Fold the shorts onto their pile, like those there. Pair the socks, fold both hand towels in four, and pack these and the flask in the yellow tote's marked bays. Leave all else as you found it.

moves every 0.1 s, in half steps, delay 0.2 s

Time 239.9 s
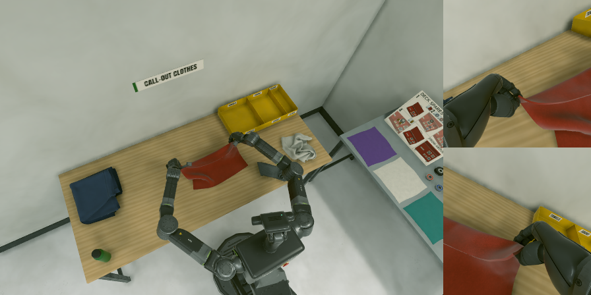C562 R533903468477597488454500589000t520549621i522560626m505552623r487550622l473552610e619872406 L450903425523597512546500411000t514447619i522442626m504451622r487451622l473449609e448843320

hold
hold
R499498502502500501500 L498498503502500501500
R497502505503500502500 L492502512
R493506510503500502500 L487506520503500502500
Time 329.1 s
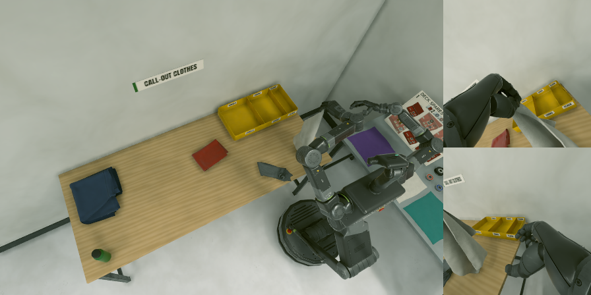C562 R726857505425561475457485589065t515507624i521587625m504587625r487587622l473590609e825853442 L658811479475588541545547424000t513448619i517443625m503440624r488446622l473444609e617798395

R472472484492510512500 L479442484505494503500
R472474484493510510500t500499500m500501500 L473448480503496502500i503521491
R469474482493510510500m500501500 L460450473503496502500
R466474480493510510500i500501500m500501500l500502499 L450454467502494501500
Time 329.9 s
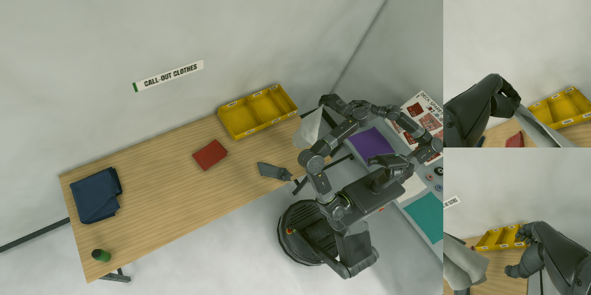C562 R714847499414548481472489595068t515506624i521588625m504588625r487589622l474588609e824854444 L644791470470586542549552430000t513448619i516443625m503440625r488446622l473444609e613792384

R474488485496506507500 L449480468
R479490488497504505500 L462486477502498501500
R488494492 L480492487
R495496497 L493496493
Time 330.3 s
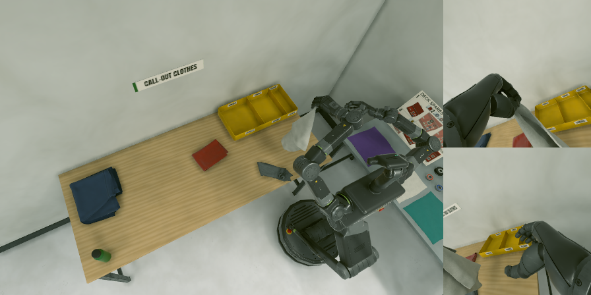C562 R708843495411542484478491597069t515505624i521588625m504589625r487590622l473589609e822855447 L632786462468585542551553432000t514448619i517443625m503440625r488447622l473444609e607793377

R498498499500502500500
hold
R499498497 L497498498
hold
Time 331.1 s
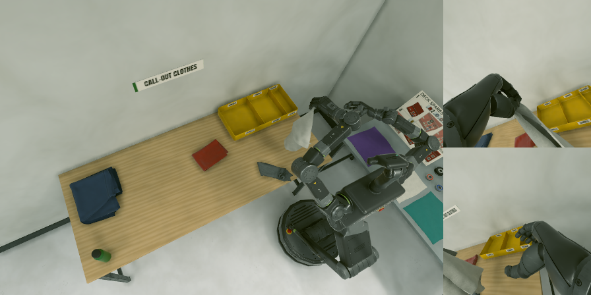C562 R707843495411542485479491597069t515505624i521588625m504589625r487590622l473589609e821855447 L631785462468585542551553433000t514448619i517443625m503440625r488447622l473444609e607794376

hold
hold
hold
hold
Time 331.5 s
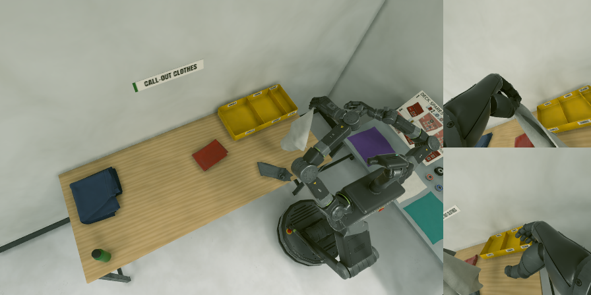C562 R707843495411542485479491597069t515505624i521588625m504589625r487590622l473589609e821855447 L631785462468585542551553433000t514448619i517443625m503440625r488447622l473444609e607794376

hold
hold
hold
hold
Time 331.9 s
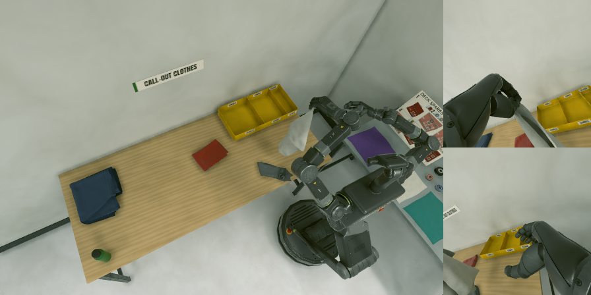C562 R707843495411542485479491597069t515505624i521588625m504589625r487590622l473589609e821855447 L631785462468585542551553433000t514448619i517443625m503440625r488447622l473444609e607794376

B500503500
B500508500
B499513500
B499519500
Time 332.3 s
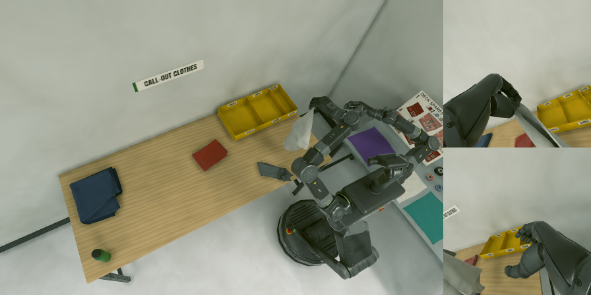C562 R707843495410542485479491597069t515505624i521588625m504589625r487590622l473589609e820855447 L631785461467585542551553432000t514448619i517443625m503440625r488447622l473444609e605794376

B499524500
B498529500
B498534500
B498538499
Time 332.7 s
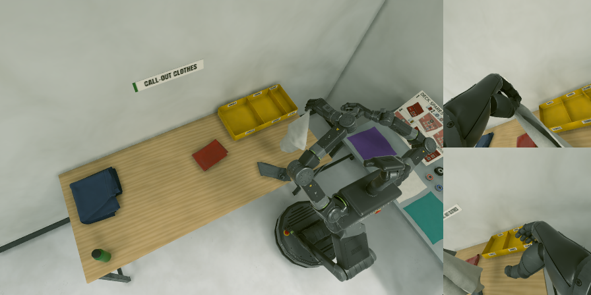C562 R697843489411542485479491597069t515505624i521588625m504589625r487590622l473589609e811855442 L621785456468585542551553433000t514448619i517443625m503440625r488447622l473444609e596794370

B498542499
R497498498 B497547500
B497551500
B497555500
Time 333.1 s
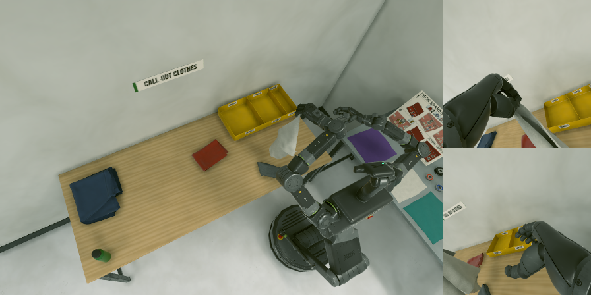C562 R682843480410542485479491597069t515505624i521588625m504589625r487590622l473589609e795855432 L605785447468585542551553432000t514448619i517443625m503440625r488447622l473444609e581794362

B497558499
B497561499
B497564500
B497567500
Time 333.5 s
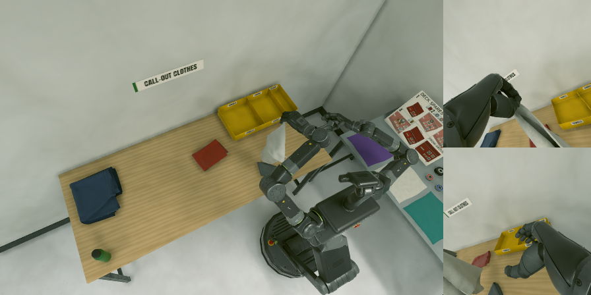C562 R663843469411542485479491597069t515505624i521588625m504589625r487590622l473589609e774855420 L586785436468585543551553432000t514448619i517443625m503440625r488447622l473444609e559794349

B496569499
B496572499
L496498495 B496572500
B496574500
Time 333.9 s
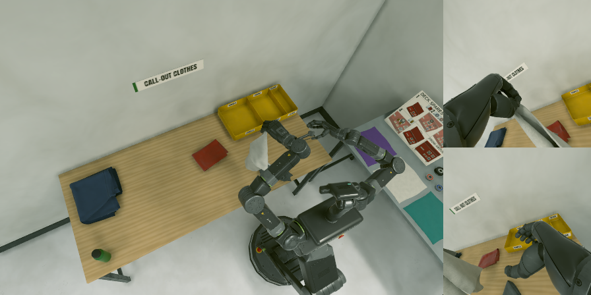C562 R637843455410542485480491598069t515505624i521588625m504589625r487590622l473589609e748855405 L561785422468585542551553432000t514448619i517443625m503440625r488447622l473444609e533794335

B496574500
B496573499
B496574499
B497574499
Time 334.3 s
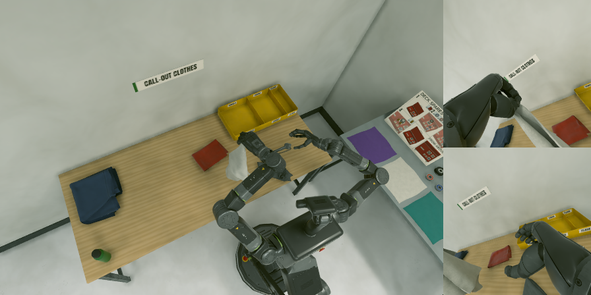C562 R609843439411542485480491598069t515505624i521588625m504589625r487590622l473589609e720855388 L532785406468585543551553432000t514448619i517443625m503440625r488447622l473444609e505794319

B497571500
B496571500
B496570500
B496568499
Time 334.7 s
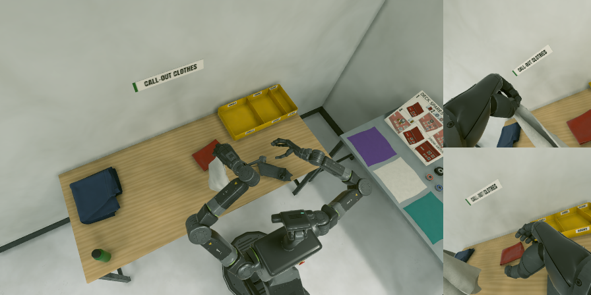C562 R578843421410542485480491598069t515505624i521588625m504589625r487590622l473589609e692855373 L501785389468585543551553432000t514448619i517443625m503440625r488447622l473444609e477794304

B496566499
B497563500
B497559500
B497556499
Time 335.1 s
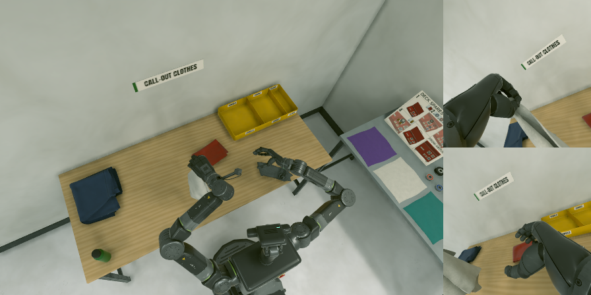C562 R553843407410542486480491598069t515505624i521588625m504589625r487590622l473589609e667855358 L476785374468585543551553432000t514448619i517443625m503440625r488447622l473444609e452794290

B497552499
B498549500
B498545500
B498540500
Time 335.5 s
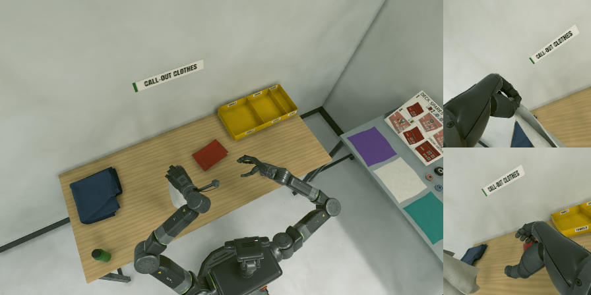C562 R535843397410542486480491598069t515505624i521588625m504589625r487590622l473589609e647855347 L458785364468585543550553432000t514448619i517443625m503440625r488447622l473444609e431794278

B498535500
B498530500
B499526499
B499521499
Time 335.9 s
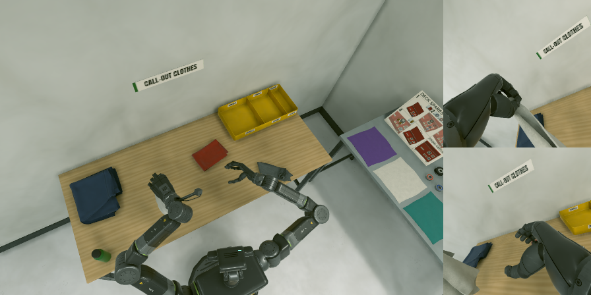C562 R519843388410542486480491598069t515505624i521588625m504589625r487590622l473589609e633855339 L442785355468585543551553432000t514448619i517443625m503440625r488447622l473444609e418794271

B499515500
B499510501
hold
hold
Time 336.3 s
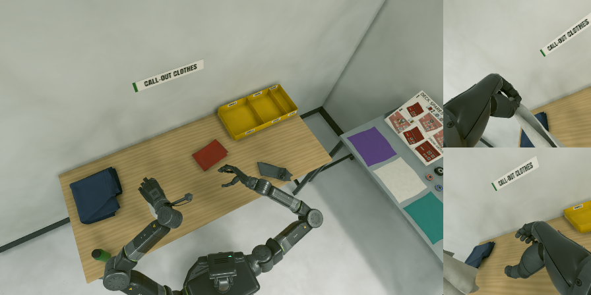C562 R512843384410542486480491598069t515505624i521588625m504589625r487590622l473589609e627855335 L436785352468585543550553432000t514448619i517443625m503440625r488447622l473444609e411794267

hold
hold
hold
hold
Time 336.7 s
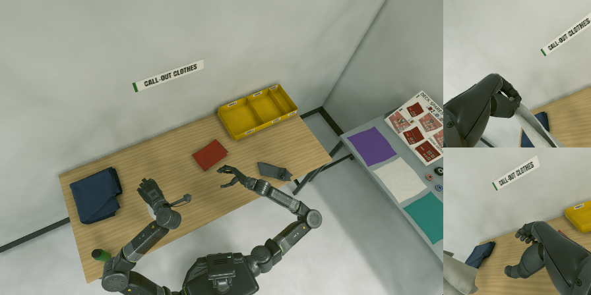C562 R513843385410542486480491598069t515505624i521588625m504589625r487590622l473589609e627855335 L437785352468585543550553432000t514448619i517443625m503440625r488447622l473444609e411794267

hold
hold
hold
hold
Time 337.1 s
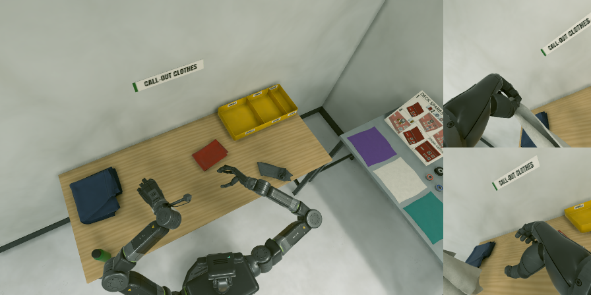C562 R513843384410542486480491598069t515505624i521588625m504589625r487590622l473589609e626855335 L436785352468585543550553432000t514448619i517443625m503440625r488447622l473444609e411794267

hold
hold
hold
hold
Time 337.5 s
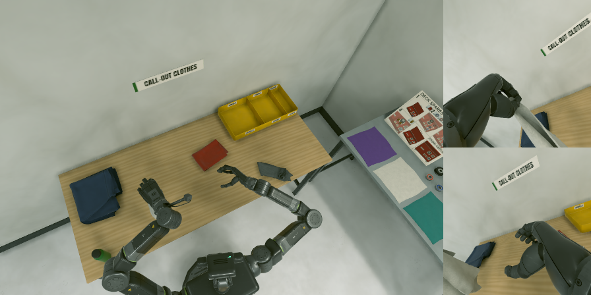C562 R513843384410542486480491598069t515505624i521588625m504589625r487590622l473589609e626855335 L436785352468585543550553432000t514448619i517443625m503440625r488447622l473444609e411794267

hold
hold
hold
hold
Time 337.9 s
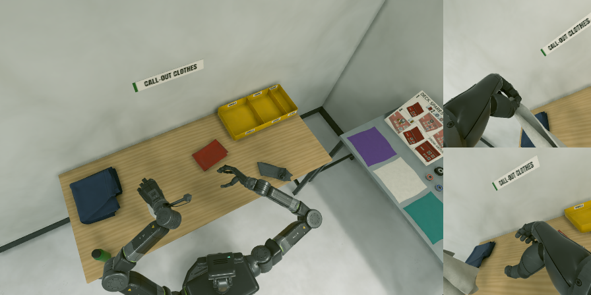C562 R513843384410542486480491598069t515505624i521588625m504589625r487590622l473589609e626855335 L436785352468585543550553432000t514448619i517443625m503440625r488447622l473444609e411794267

hold
hold
hold
hold
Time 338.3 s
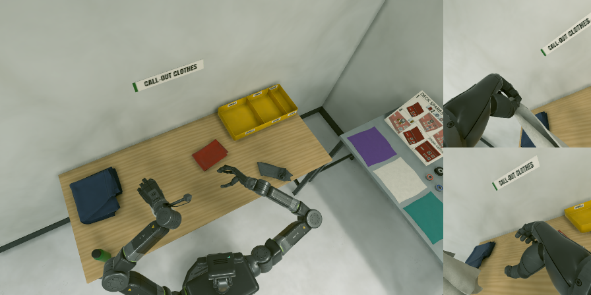C562 R513843384410542486480491598069t515505624i521588625m504589625r487590622l473589609e626855335 L436785352468585543550553432000t514448619i517443625m503440625r488447622l473444609e411794267

hold
hold
hold
hold
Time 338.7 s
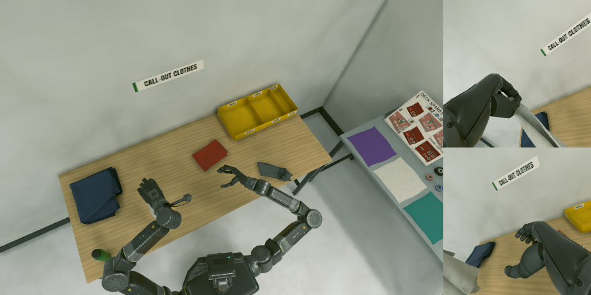C562 R513843384410542486480491598069t515505624i521588625m504589625r487590622l473589609e626855335 L436785352468585543550553432000t514448619i517443625m503440625r488447622l473444609e411794267

hold
hold
hold
hold
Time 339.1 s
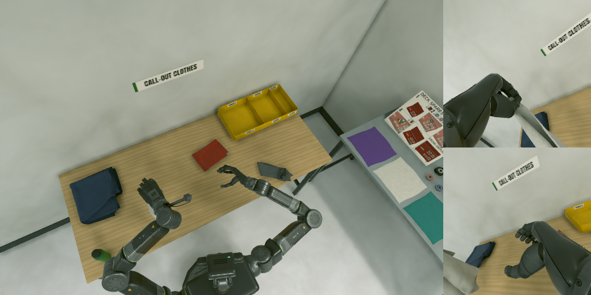C562 R513843384410542486480491598069t515505624i521588625m504589625r487590622l473589609e626855335 L436785352468585543550553432000t514448619i517443625m503440625r488447622l473444609e411794267

hold
hold
hold
hold
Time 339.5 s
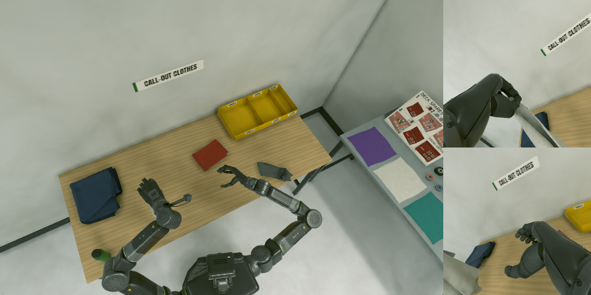C562 R513843384410542486480491598069t515505624i521588625m504589625r487590622l473589609e626855335 L436785352468585543550553432000t514448619i517443625m503440625r488447622l473444609e411794267

hold
hold
hold
hold
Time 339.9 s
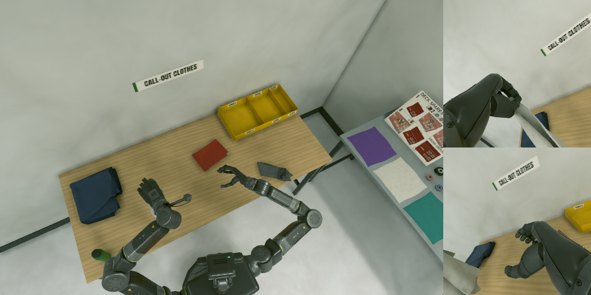C562 R513843384410542486480491598069t515505624i521588625m504589625r487590622l473589609e626855335 L436785352468585543550553432000t514448619i517443625m503440625r488447622l473444609e411794267

hold
hold
hold
hold
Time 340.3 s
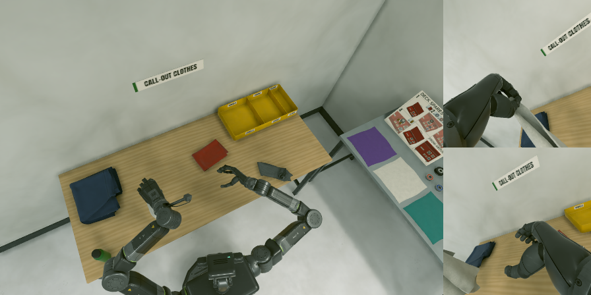C562 R513843384410542486480491598069t515505624i521588625m504589625r487590622l473589609e626855335 L436785352468585543550553432000t514448619i517443625m503440625r488447622l473444609e411794267

hold
hold
hold
hold
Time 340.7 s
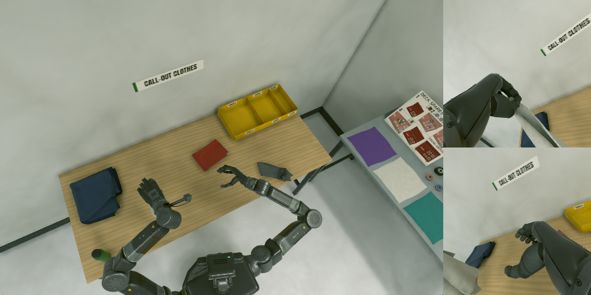C562 R513843384410542486480491598069t515505624i521588625m504589625r487590622l473589609e626855335 L436785352468585543550553432000t514448619i517443625m503440625r488447622l473444609e411794267

hold
hold
hold
hold
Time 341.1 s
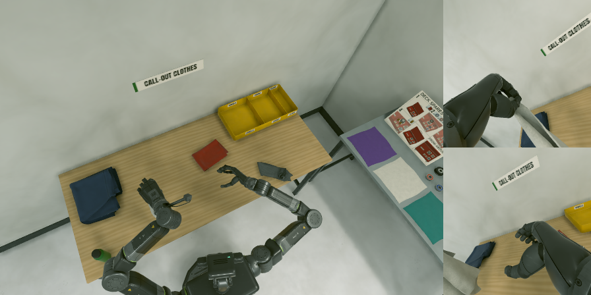C562 R513843384410542486480491598069t515505624i521588625m504589625r487590622l473589609e626855335 L436785352468585543550553432000t514448619i517443625m503440625r488447622l473444609e411794267

hold
hold
hold
hold
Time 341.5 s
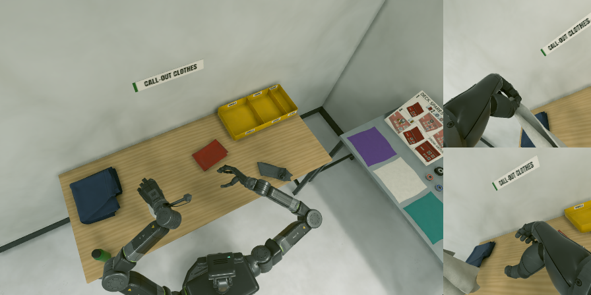C562 R513843384410542486480491598069t515505624i521588625m504589625r487590622l473589609e626855335 L436785352468585543550553432000t514448619i517443625m503440625r488447622l473444609e411794267

hold
hold
hold
hold
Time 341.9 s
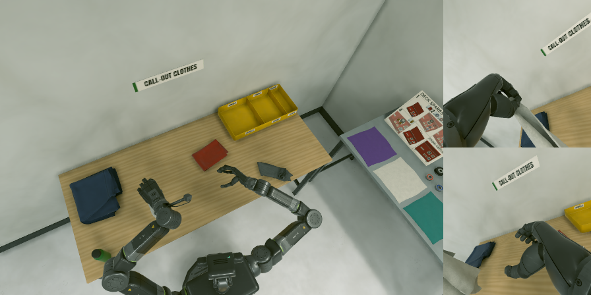C562 R513843384410542486480491598069t515505624i521588625m504589625r487590622l473589609e626855335 L436785352468585543550553432000t514448619i517443625m503440625r488447622l473444609e411794267

hold
hold
hold
hold
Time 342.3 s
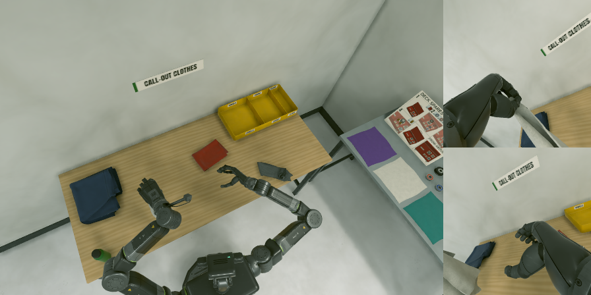C562 R513843384410542486480491598069t515505624i521588625m504589625r487590622l473589609e626855335 L436785352468585543550553432000t514448619i517443625m503440625r488447622l473444609e411794267

hold
hold
hold
hold
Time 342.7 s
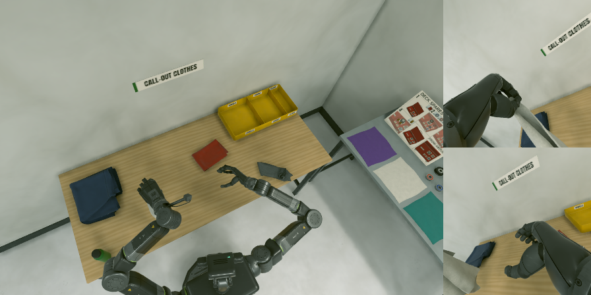C562 R513843384410542486480491598069t515505624i521588625m504589625r487590622l473589609e626855335 L436785352468585543550553432000t514448619i517443625m503440625r488447622l473444609e411794267

hold
hold
hold
hold
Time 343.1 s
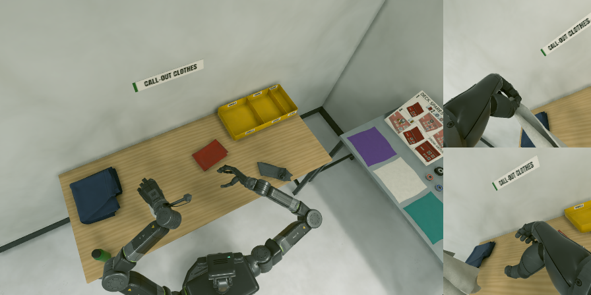C562 R513843384410542486480491598069t515505624i521588625m504589625r487590622l473589609e626855335 L436785352468585543550553432000t514448619i517443625m503440625r488447622l473444609e411794267

hold
hold
hold
hold
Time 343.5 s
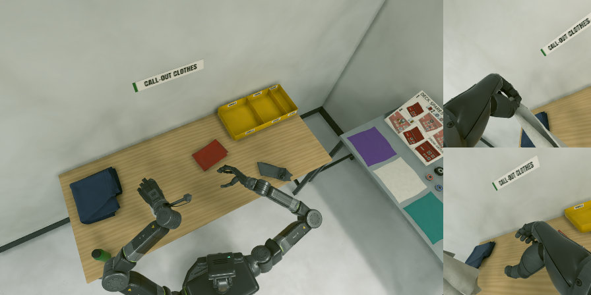C562 R513843384410542486480491598069t515505624i521588625m504589625r487590622l473589609e626855335 L436785352468585543550553432000t514448619i517443625m503440625r488447622l473444609e411794267

hold
hold
hold
hold
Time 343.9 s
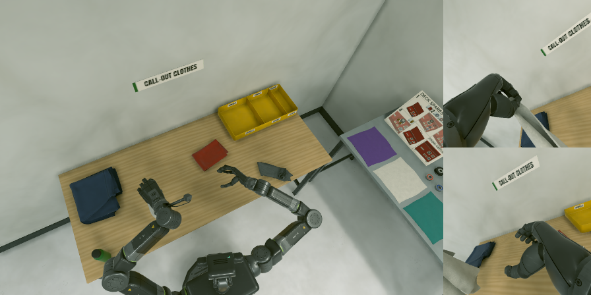C562 R513843384410542486480491598069t515505624i521588625m504589625r487590622l473589609e626855335 L436785352468585543550553432000t514448619i517443625m503440625r488447622l473444609e411794267

hold
hold
hold
hold
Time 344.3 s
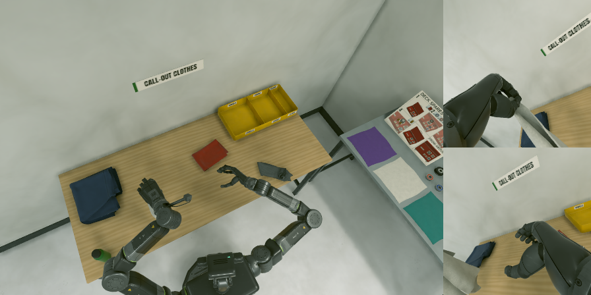C562 R513843384410542486480491598069t515505624i521588625m504589625r487590622l473589609e626855335 L436785352468585543550553432000t514448619i517443625m503440625r488447622l473444609e411794267

hold
hold
hold
hold
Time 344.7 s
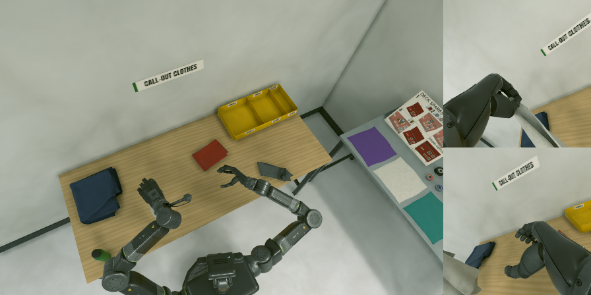C562 R513843384410542486480491598069t515505624i521588625m504589625r487590622l473589609e626855335 L436785352468585543550553432000t514448619i517443625m503440625r488447622l473444609e411794267

hold
hold
hold
hold
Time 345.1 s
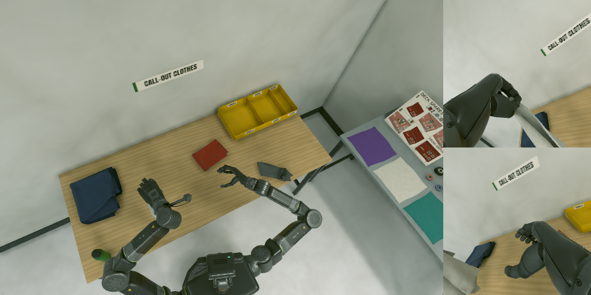C562 R513843384410542486480491598069t515505624i521588625m504589625r487590622l473589609e626855335 L436785352468585543550553432000t514448619i517443625m503440625r488447622l473444609e411794267

hold
R493504496i500501500 L497500501500496500500
R488512492499502502500 L496502502500492500500
R484520492499502504500 L495504504500488500500
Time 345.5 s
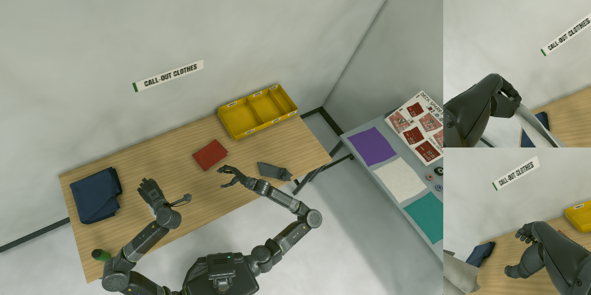C562 R513843384410542486480491598069t515505624i521588625m504589625r487590622l473589609e626855336 L436785352468585543551553432000t514448619i517443625m503440625r488447622l473444609e411793267

R481524489498504506500t500499500m500501500r500501500l499503499 L492504504500484500500
R476528489498504506500 L491506506500482500500
R474532488498504506500 L491506506500480500500
R473534487498504506500 L490508508500480500500
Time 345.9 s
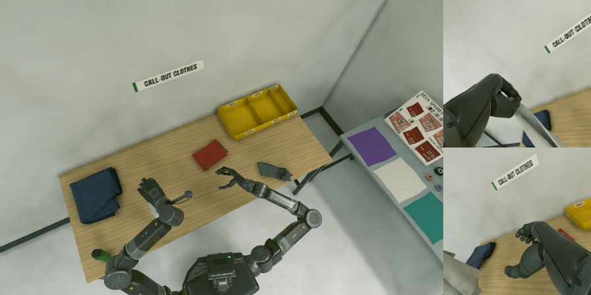C562 R509849383409538488483492598070t515504624i522589625m504589625r487590622l473590609e626857336 L435787353464585539558553438000t514448619i517443625m504440625r488447622l473444609e414792270

R474534485497506508500i499501500m500501500l500502499 L492508509500480500500
R474532488497506508500 L492508509500480500500
R473532487498504506500t500499500i500501500l500503499 L492506509500478500500e529486510
R473534487498504506500 L490506508500478500500e535478502
